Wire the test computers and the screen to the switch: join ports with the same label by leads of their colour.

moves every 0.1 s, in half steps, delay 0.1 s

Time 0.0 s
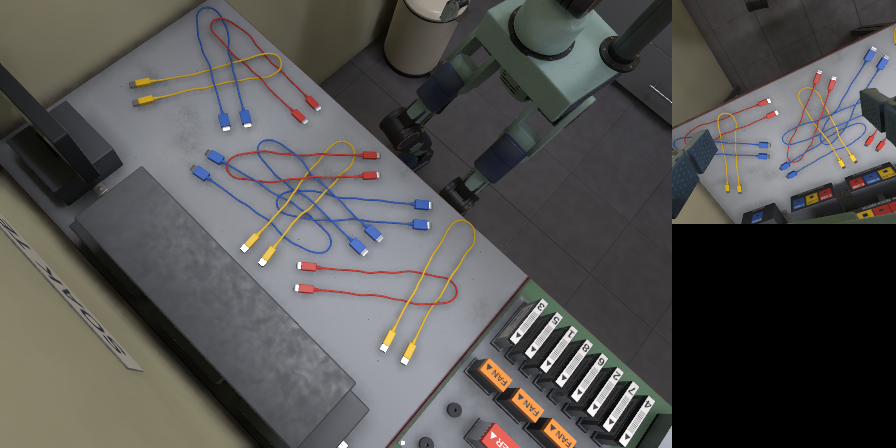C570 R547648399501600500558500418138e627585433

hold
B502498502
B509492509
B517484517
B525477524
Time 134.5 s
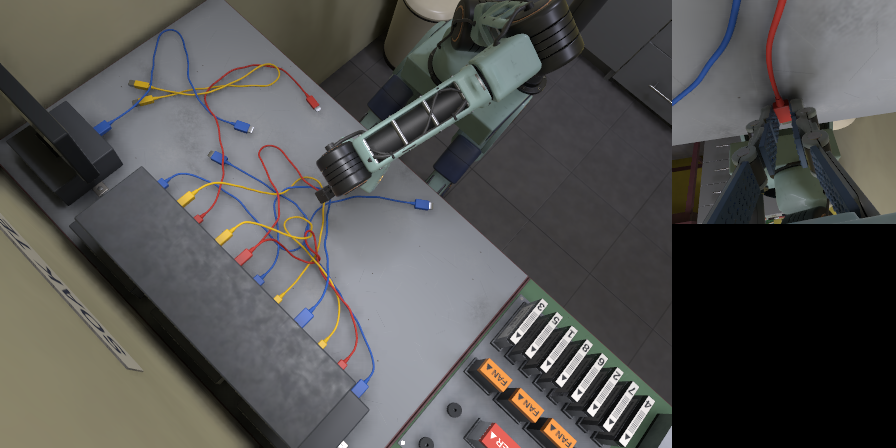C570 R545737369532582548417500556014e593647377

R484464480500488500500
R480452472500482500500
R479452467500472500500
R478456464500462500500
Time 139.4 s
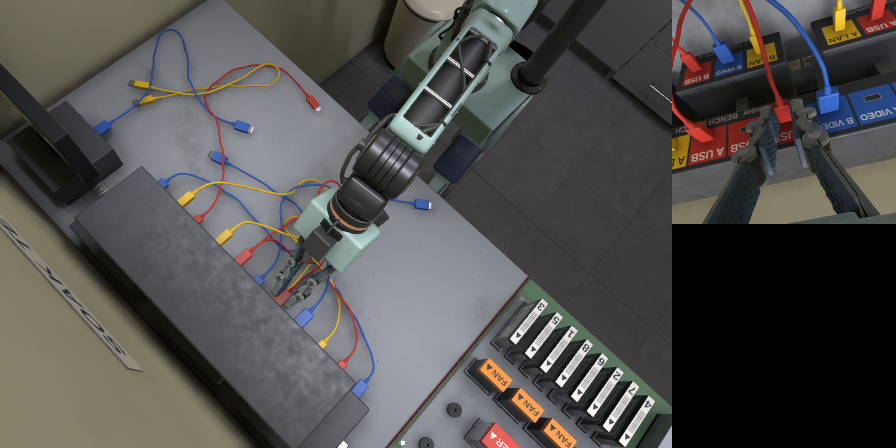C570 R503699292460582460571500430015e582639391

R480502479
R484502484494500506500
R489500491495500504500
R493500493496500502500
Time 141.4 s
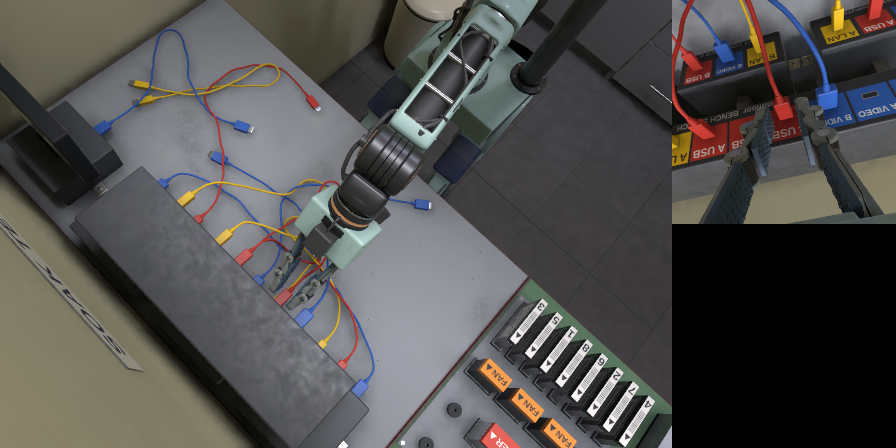C570 R504697292460582460571500430026e582638392

R514460540500514500500
R500472558500524500504
R482492574500532500500
R469512583500538500500
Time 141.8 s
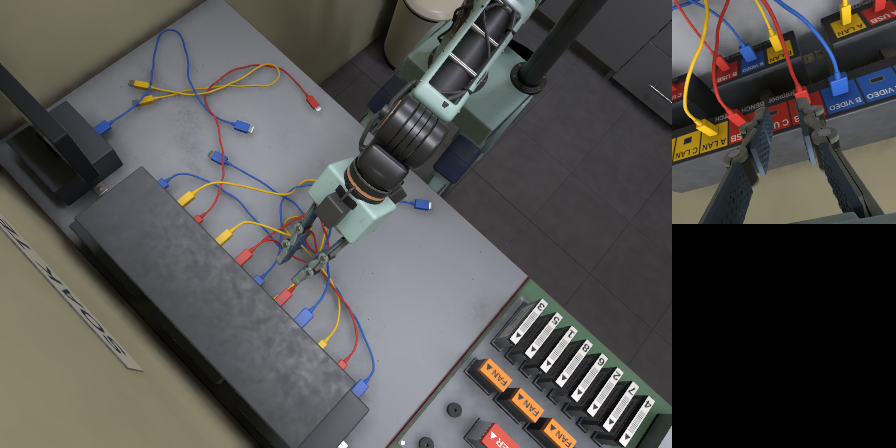C570 R505690303455582465561500421030e587633398

R460524589501544498500
R458526592501546498500
R457524594502544501500
R458524592502544501500
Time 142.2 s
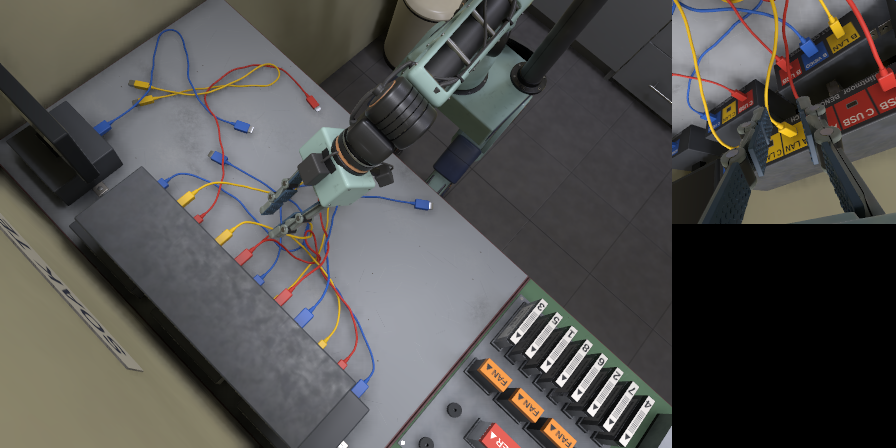C570 R497695322446582481533499406030e590631403

R458526595500546500500
R458528595501546498500
R459526590503544499500
R459526590502544501500
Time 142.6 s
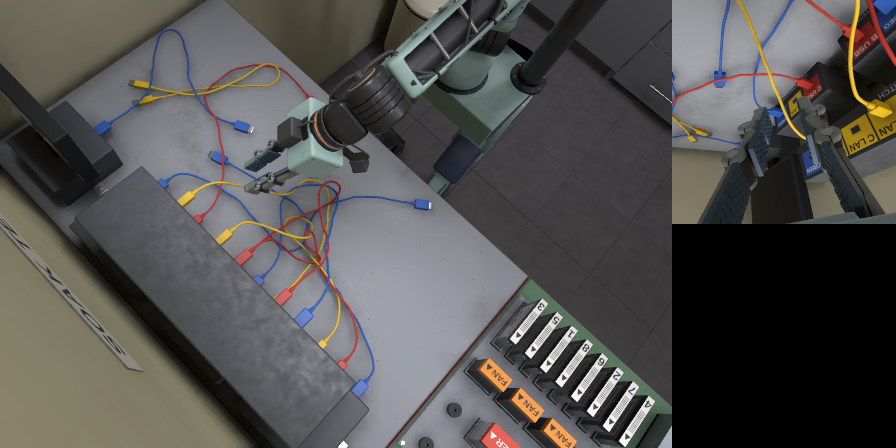C570 R488700343443582500500500400030e591630404

R460528586500540500500
R459534576500536500500
R457546558502528501500
R458554537502518501500
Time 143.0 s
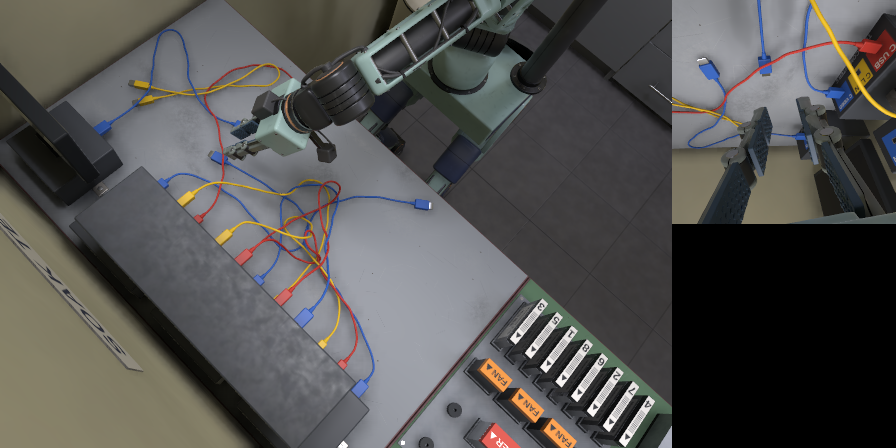C570 R478708362445582517469500405030e587633399

R460556524500512500500
R462554518500508500500
R473542511500506500500
R483528508500504500500
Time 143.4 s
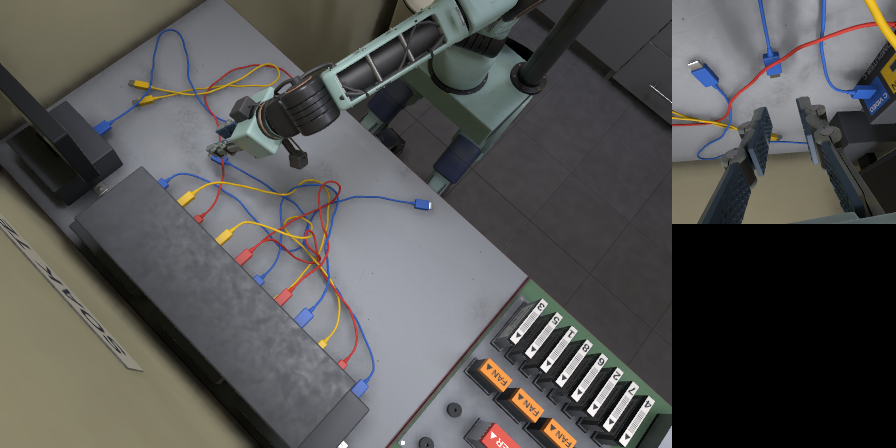C570 R470719366447582521463500407030e582637394

R491514503
R497506501
hold
hold
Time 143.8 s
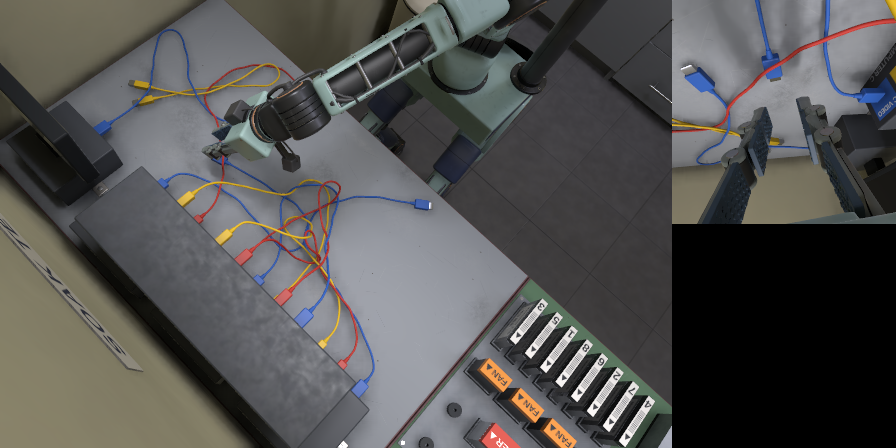C570 R469722366447582522462500408030e580639392

R512508493495504489483
R526518486491506477500
R538526482484508466500
R545532479481510461500
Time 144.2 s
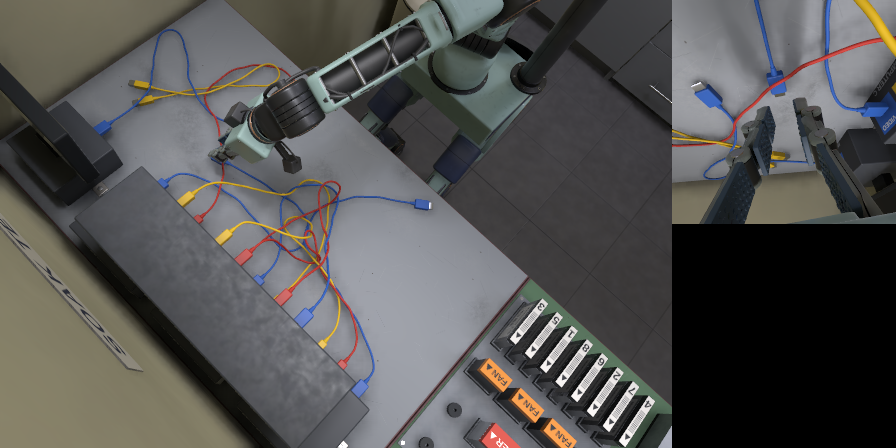C570 R474725364461590518458500409012e575640393

R532536485485510468500
R516542491491506482500
R505540496496502492500
R499534502
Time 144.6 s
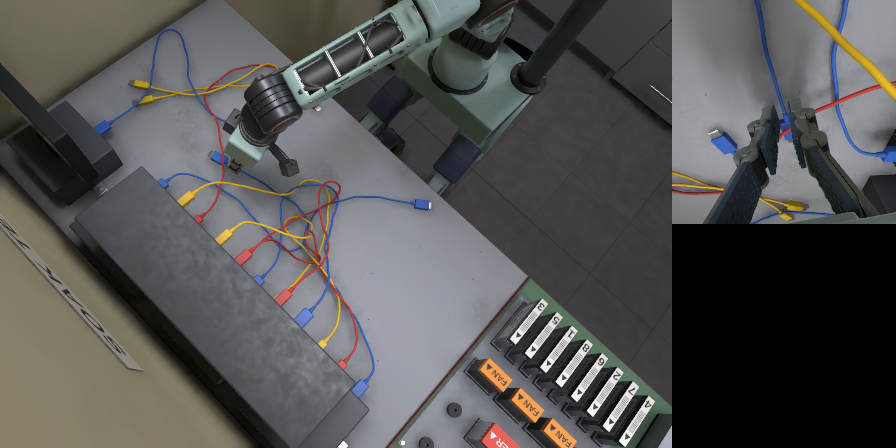C570 R478732362476596512453500412013e570641393

R499526502
R499518502498500499487
R500508500
R500502500500500500500
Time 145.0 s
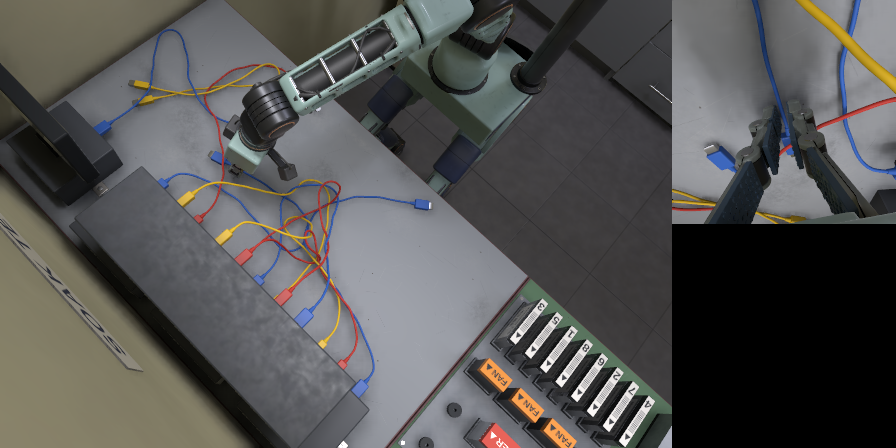C570 R478737362477597512453500412005e569643392

hold
R500500500
hold
hold
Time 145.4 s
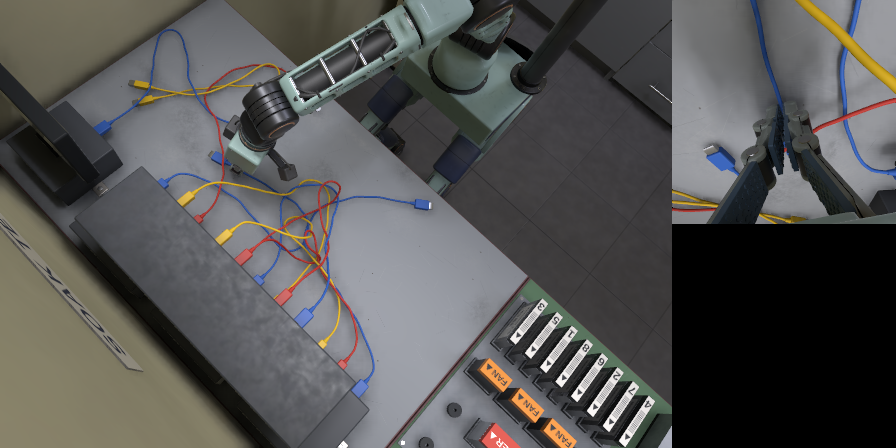C570 R478737362477597512453500412002e569643392

hold
R504492501
R512482501
R527482499
R539490499
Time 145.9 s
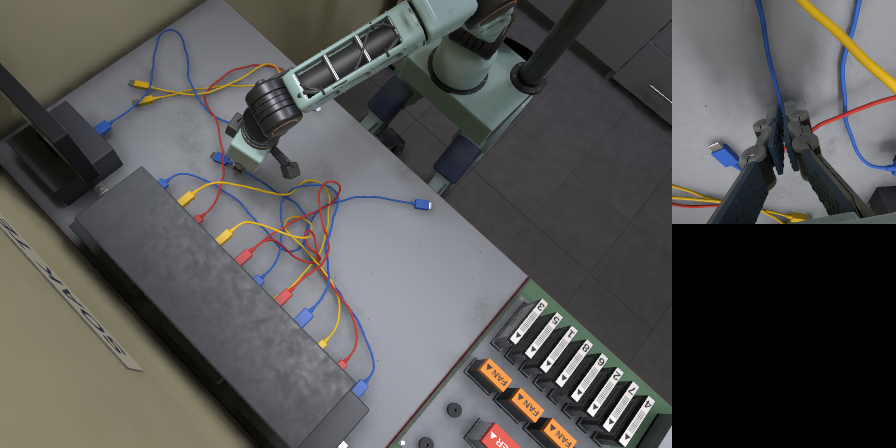C570 R480735362477597512453500412002e570642393

R544496498
R543502497
R533510498
R520512499501500498513
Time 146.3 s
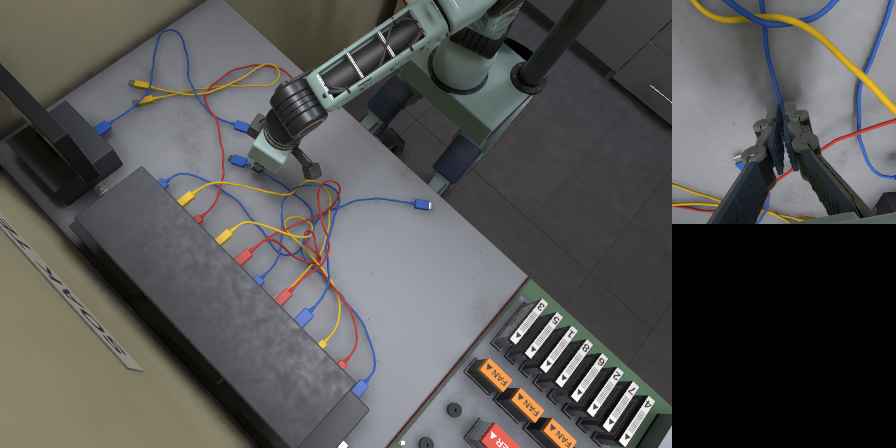C570 R489735361477597512454500411002e576638396

R507508500
R503504499500500500500
R500502500
hold
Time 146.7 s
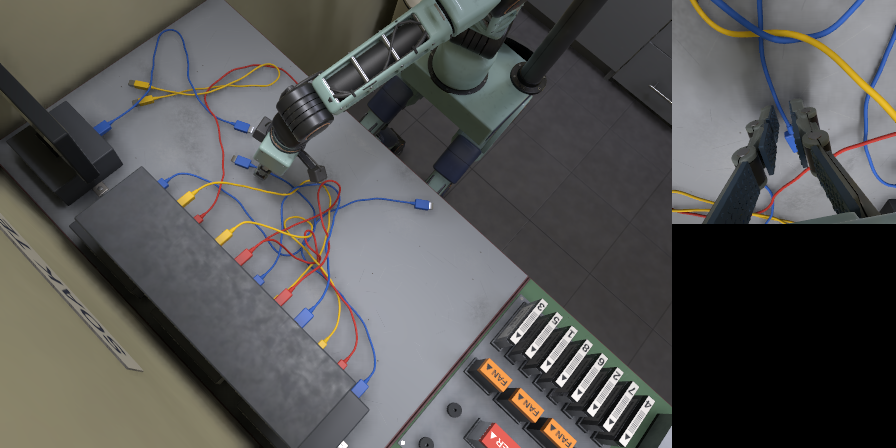C570 R491736361477597512453500412015e577637396

hold
R500498500
R500488500
R499476502
R496462502503500507500
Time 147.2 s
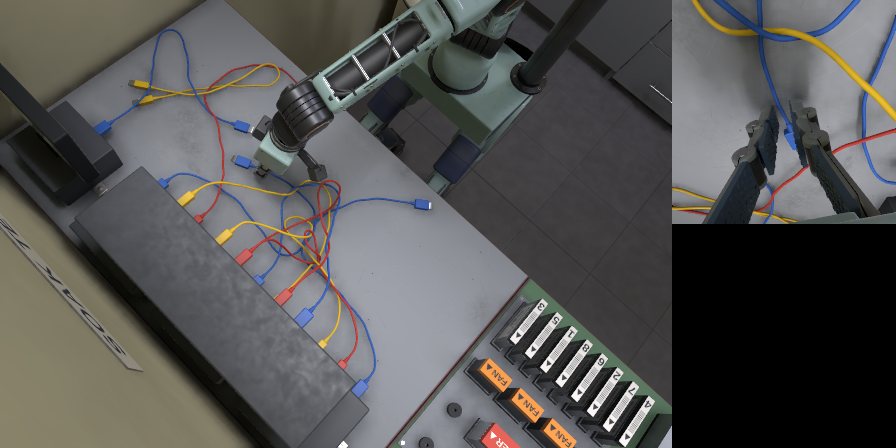C570 R491734362477597512453500412015e578637397

R492456504507500514515
R486456507514500526500
R478462512520500535500
R479470510518500534500e543502478
